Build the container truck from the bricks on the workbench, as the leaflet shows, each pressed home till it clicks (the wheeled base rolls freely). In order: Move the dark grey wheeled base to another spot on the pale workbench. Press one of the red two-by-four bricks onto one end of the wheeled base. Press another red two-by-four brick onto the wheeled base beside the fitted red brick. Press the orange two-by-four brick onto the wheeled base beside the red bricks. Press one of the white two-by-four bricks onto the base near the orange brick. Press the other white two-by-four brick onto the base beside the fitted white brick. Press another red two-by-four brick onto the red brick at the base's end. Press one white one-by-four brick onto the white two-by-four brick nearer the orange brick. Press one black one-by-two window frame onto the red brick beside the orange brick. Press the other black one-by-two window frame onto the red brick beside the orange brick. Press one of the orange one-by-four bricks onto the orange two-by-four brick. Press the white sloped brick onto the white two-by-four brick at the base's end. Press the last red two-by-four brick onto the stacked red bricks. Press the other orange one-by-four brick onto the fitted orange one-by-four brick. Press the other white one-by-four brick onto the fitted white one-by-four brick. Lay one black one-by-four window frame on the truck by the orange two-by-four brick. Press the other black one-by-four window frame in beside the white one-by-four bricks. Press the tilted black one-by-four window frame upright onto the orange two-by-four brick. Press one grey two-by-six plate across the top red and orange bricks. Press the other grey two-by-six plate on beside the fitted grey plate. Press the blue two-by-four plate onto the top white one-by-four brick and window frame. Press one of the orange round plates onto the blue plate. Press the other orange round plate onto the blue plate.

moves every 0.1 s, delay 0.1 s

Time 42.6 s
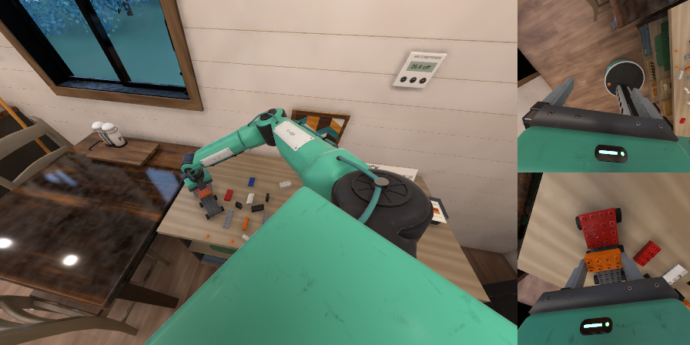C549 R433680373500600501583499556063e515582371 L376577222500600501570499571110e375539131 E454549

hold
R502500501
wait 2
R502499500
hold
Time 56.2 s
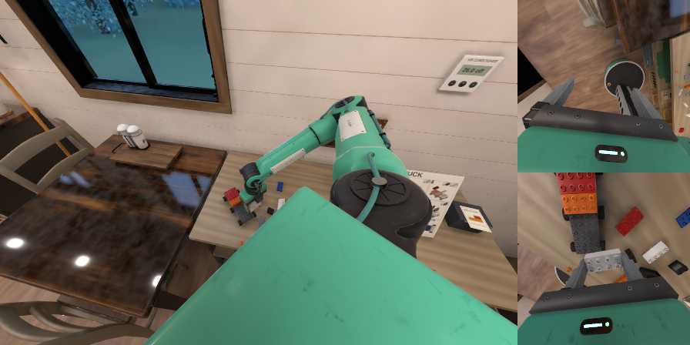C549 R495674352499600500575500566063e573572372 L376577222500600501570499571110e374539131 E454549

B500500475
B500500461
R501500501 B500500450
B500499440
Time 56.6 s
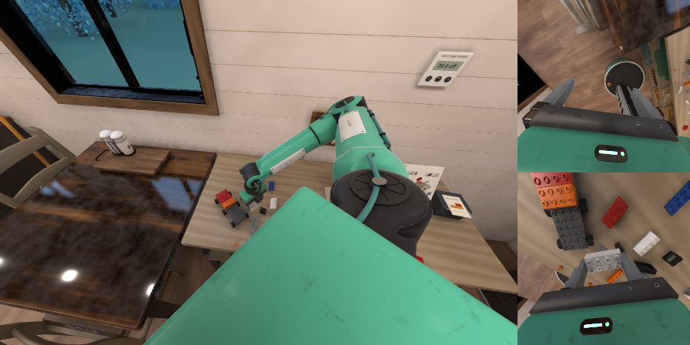C549 R495674352499600500575500566063e570572374 L376577223500600501570499571110e376539129 E454549

B500499433
B500500428
B500500425
B499499425
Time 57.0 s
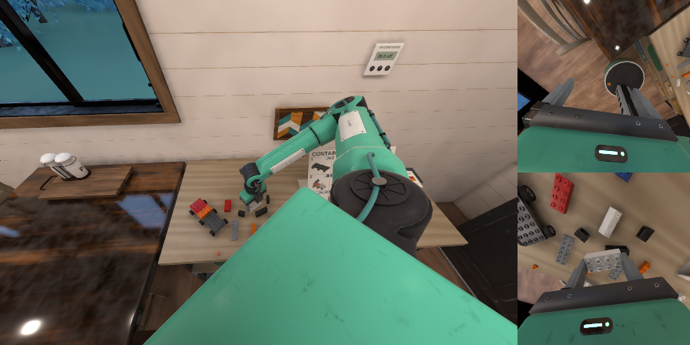C549 R495674352499600500575500566063e569572374 L376577222500600501570499571110e377539127 E454549

B499499429
B500500435
B500500441
B500500451
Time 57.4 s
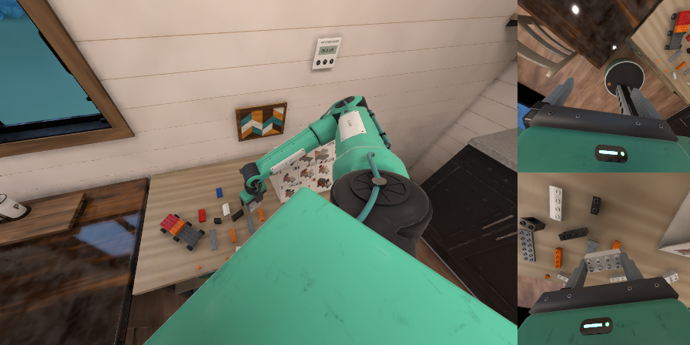C549 R495674352499600500575500566063e573572372 L376577222500600501570499571110e374539131 E454549

B500500464
B500500477
B500500489
hold
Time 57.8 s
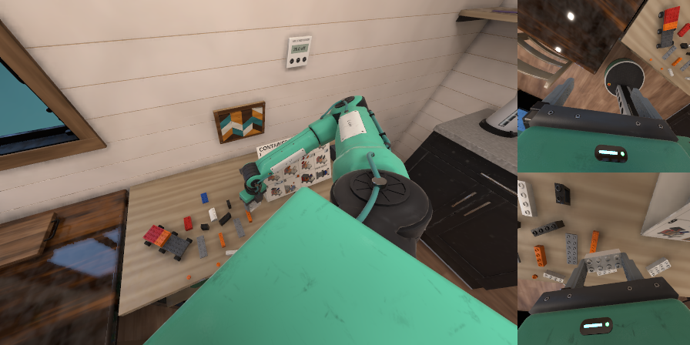C549 R495674352499600500575500566063e572572372 L376577222500600500570499571110e374539130 E454549

hold
hold
hold
hold
R488492494500499500500
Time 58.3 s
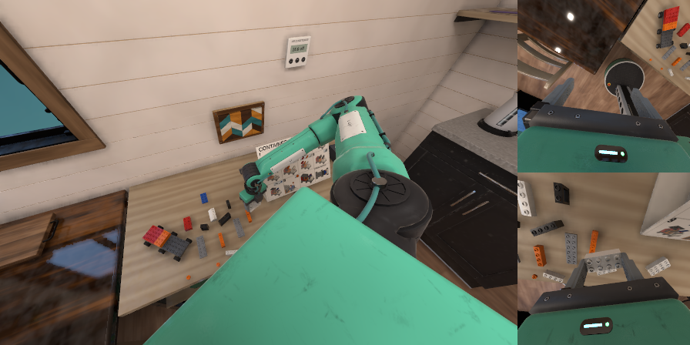C549 R495674352499600500575500566063e573572372 L376577222500600501570499571110e374539131 E454549

R474485487500497500500
R459488480500494500500
R449496475500492500500e443510510
R444502472500491500500e434513507
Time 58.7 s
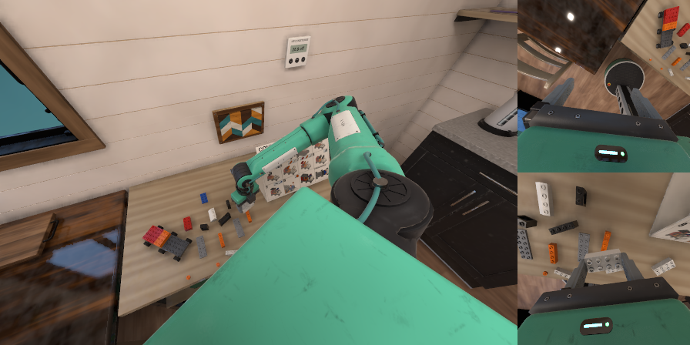C549 R484670348499600500572500569063e563574375 L376577223500600501570499571110e374539131 E454549

R444505473501491501500e435513502
R445507473501490501500
R446508473500490500500
R446508472500490500500
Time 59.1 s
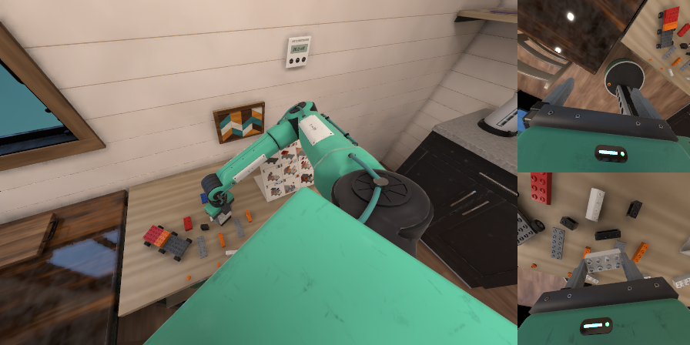C549 R457673335500600501560500580063e529582375 L376577222500600501570499571110e374539131 E454549

R445508473501490501500e438512483
R446509474501490501500e442510480
R445510473500490500500e443511475
R447512474500491500500e447514471
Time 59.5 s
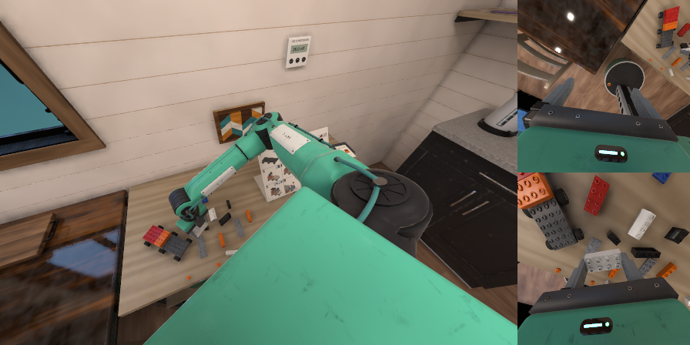C549 R436676324500600501549499587063e509585369 L376577222500600501570499571110e375539131 E454549

R452513477501492501500e453513470
R464515482501495501500
R477514489500497501500
R490509495
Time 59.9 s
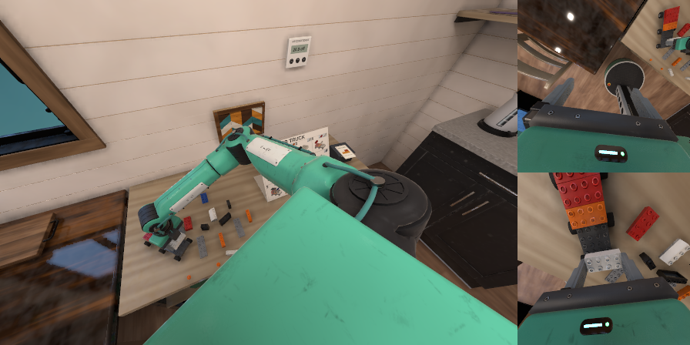C549 R416682315500600502538498592063e489591357 L376577222500600501570499571110e375539131 E454549

hold
hold
hold
hold
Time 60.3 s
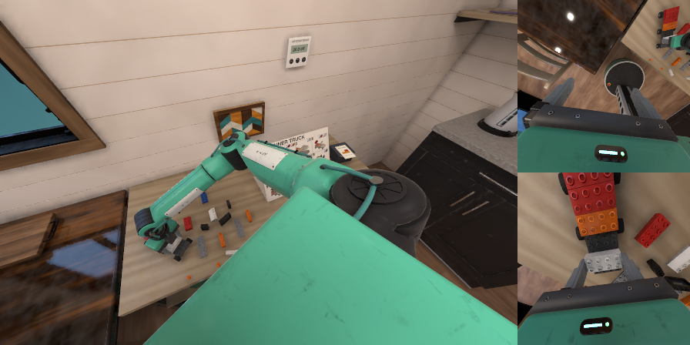C549 R412685313500600501537499593063e486593354 L376577222500600501570499571110e375539131 E454549

hold
hold
R502499501
hold
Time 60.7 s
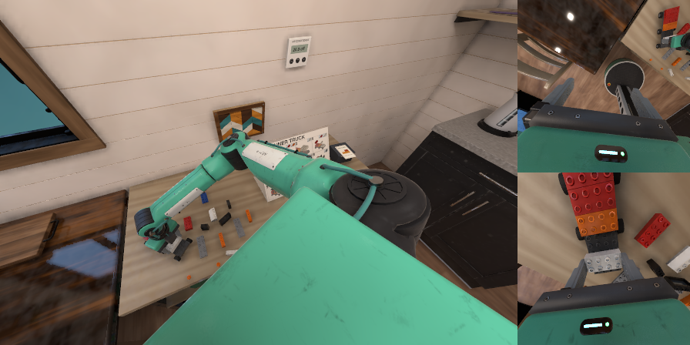C549 R412685313500600501537499593063e487593354 L376577222500600501570499571110e375539131 E454549

R502499500
hold
hold
R501503500
R500507501499500500500
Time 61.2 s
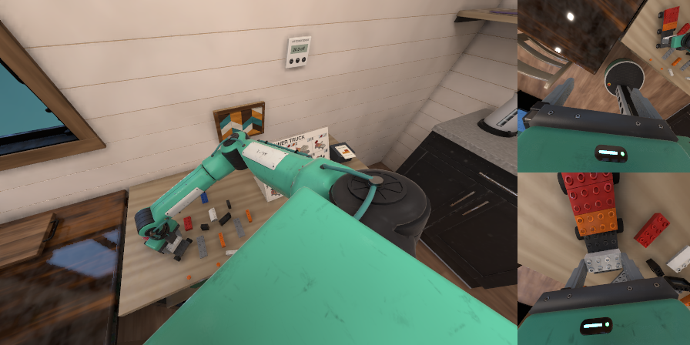C549 R413685313500600501537499593063e487593354 L376577222500600501570499571110e375539131 E454549

R501507501
R501505500
R501508500
R502512499
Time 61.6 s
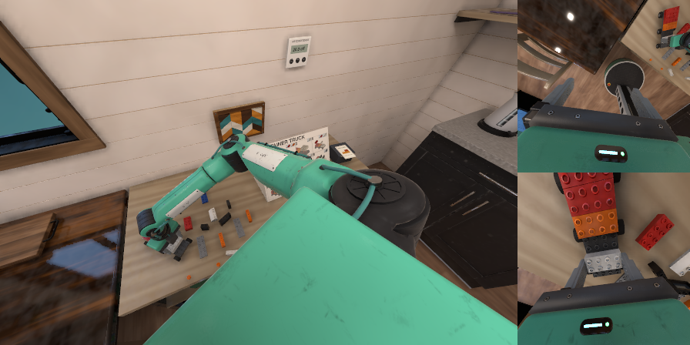C549 R412688314500600501537500593063e487594354 L376577222500600501570499571110e375539131 E454549

R503516499
R503517499
R503516499
hold
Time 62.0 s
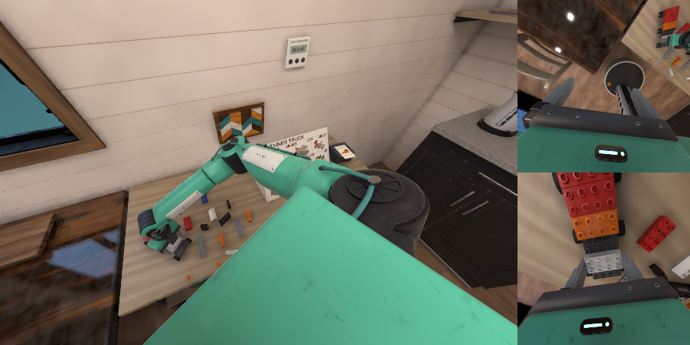C549 R411691314499600500538500593064e486596353 L376577223500600501570499571110e374539132 E454549

hold
hold
hold
hold
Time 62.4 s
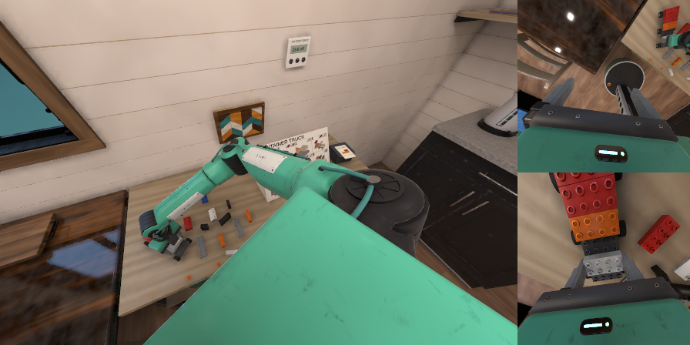C549 R411691314499600500538500593063e486596353 L376577223500600501570499571110e374539132 E454549

hold
R503503499
R503500499500500499510
R502499499500500499509
